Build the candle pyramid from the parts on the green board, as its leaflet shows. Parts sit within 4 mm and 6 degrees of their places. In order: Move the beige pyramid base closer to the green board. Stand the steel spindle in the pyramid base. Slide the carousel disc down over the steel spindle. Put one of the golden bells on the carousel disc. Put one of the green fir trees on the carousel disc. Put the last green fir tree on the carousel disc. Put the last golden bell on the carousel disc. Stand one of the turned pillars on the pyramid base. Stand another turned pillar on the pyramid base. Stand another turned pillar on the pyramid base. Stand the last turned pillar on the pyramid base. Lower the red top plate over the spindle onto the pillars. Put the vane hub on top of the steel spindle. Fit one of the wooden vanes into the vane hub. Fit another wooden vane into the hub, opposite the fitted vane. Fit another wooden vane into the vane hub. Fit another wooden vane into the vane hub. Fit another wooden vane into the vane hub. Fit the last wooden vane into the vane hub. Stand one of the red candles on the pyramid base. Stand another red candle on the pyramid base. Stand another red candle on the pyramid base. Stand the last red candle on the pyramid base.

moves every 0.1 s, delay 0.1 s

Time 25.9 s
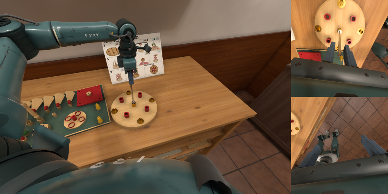C546 R598508287500600499592500462110e603478216 L482586363500600501521501402024e414528329 E523546

L500479500e501490499
L496478498500499499500e494494496
L482492493502494495500e474501486
L468507488505489490500
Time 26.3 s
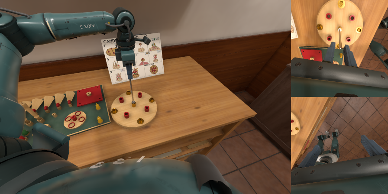C546 R598509287500600499592500462110e603478216 L480578363502600502522501403024e413525328 E523546

L457522484506485487500
L452530483506483485512
L451533483507483485500
L450533482508484485500
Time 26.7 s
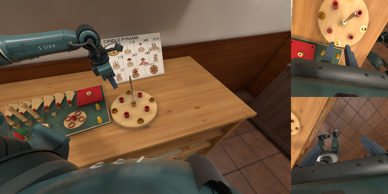C546 R598508287500600499592500462110e603478216 L461588356521597514545503411033e390533310 E523546

L449533482509483486500
L449532484509483487500
L448532484510483487500e483510422
L448531485512483488500e492510425
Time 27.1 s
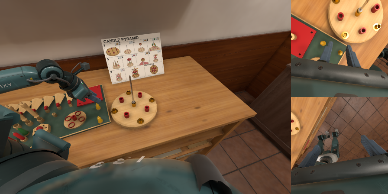C546 R598508287500600499592500462110e603478216 L438603349534588534566503425036e372541277 E523546

L447531485513483488500e499507430
L447530485513483489500e505506442
L448530485512483490500e509512451
L453526488511485491500e513524456
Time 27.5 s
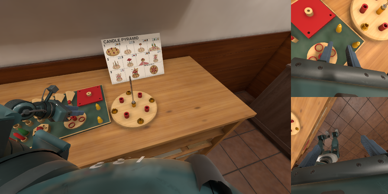C546 R598509287500600499592500462110e603478216 L414617341536572559584502445036e371545247 E523546

L464519491509489494500
L477513494506493496500
L490506497503497498500e507512490
Le500499499
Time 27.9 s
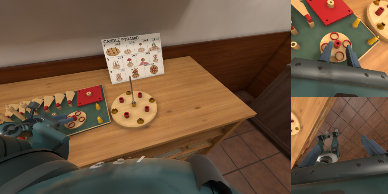C546 R598509287500600499592500462110e603479216 L401625338533561572591499459036e378557231 E523546

hold
hold
hold
L500501502
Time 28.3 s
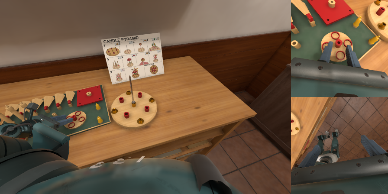C546 R598509287500600499592500462110e603478216 L400625337533561572591500459036e378557231 E523546

L502506508
L505512513e491497523
L506514515e491498527
L505513513e494501522
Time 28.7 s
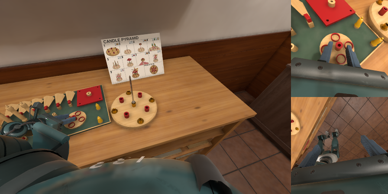C546 R598509287500600499592500462110e603478216 L402628342533561572591500459036e376557236 E523546

L503507508e497501513
Le499500504
Le500500500
L500500500500500501476
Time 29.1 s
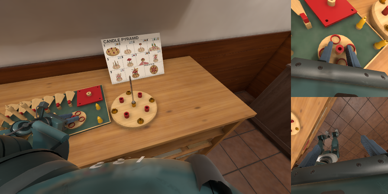C546 R598509287500600499592500462110e603478216 L403631344533561572591500459036e374557242 E523546

hold
hold
hold
hold
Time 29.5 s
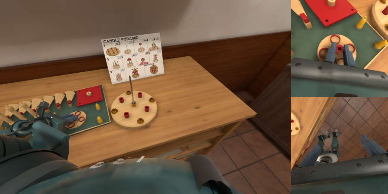C546 R598509287500600499592500462110e603478216 L403631344532562572591501459020e374556242 E523546

hold
hold
L500500500500500499490
hold
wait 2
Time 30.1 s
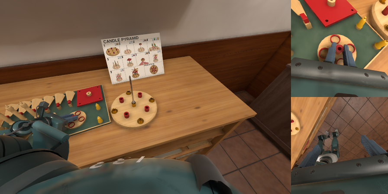C546 R598509287500600499592500462110e603478216 L403631345533561572591500459019e374557242 E523546

hold
L500488500e497488500
L502476500499501500500e495478501
L513470500500505501500e495476502
L527469500500510500500
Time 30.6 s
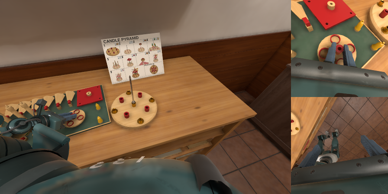C546 R598508287500600499592500462110e603478216 L403626344533562571591500458019e373552242 E523546

L540467499500516500500
L550465499500521500500
L555464499500523499500e497498515
L555464498500523499500e497500519
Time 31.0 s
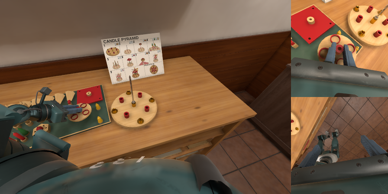C546 R598508287500600499592500462110e603478216 L420611344548562562579500439019e371545245 E523546

L554464497501522499500e498500526
L554465497500522499500e498500533
L553465497500522500500e499498539
L552464497500522500500e502497545
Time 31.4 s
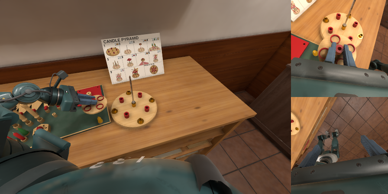C546 R598509287500600499592500462110e603479216 L444595343567562542554500416019e370544257 E523546

L552465497500522499500e506496551
L552464497500523499500e510494555
L549467497500521500500
L544469498500519500500
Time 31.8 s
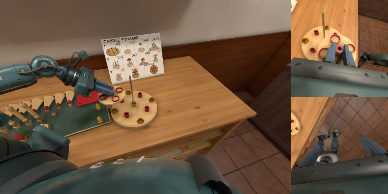C546 R598509287500600499592500462110e603478216 L467580342577562517522499402019e372542279 E523546

L533477498500515499500
L521485499500509499500
L510492499500504499500
hold
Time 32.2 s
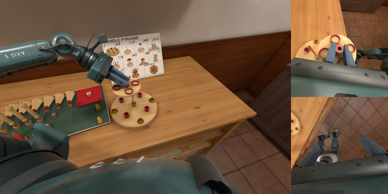C546 R598509287500600499592500462110e603479216 L483569341579562499499499400019e379537296 E523546

hold
hold
hold
hold
L500501512
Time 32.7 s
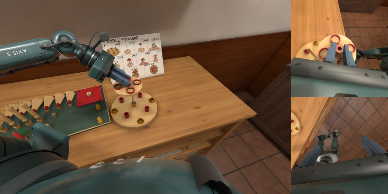C546 R598509287500600499592500462110e603479216 L483568340579561498498499400019e379537297 E523546

L499501525501500500500
L499501535
L499501540
L499501537
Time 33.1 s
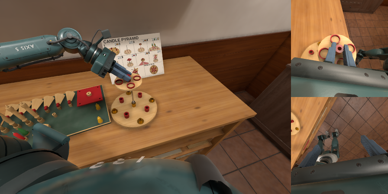C546 R598509287500600499592500462110e603479216 L483569350579561498498500400019e383536302 E523546

L499503528
L499507516
L500510506
L501512502
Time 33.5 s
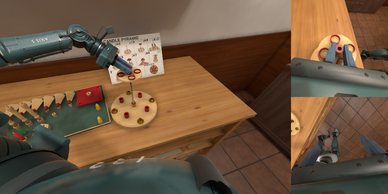C546 R598509287500600499592500462110e603479216 L483570362579561498498500400019e388535308 E523546

L501513501
L501514502
L502516502
L502522502
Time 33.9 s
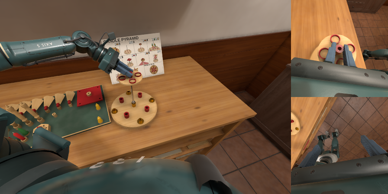C546 R598509287500600499592500462110e603479216 L483576363579561499498500400019e388536309 E523546

L501530501
L500534500
L499536500e504505506
L499537500
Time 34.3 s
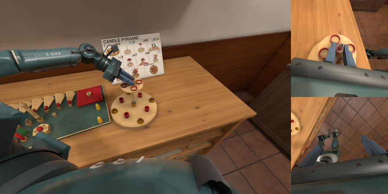C546 R598509287500600499592500462110e603479216 L484589364579561499498500400019e390539311 E523546

L500537500
L500536500
L500532501
L500524500
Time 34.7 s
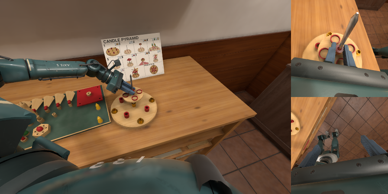C546 R598509287500600499592500462110e603478216 L484605364579561498498500400019e393542314 E523546

L500515500
L500511501
L500509501
L500509501
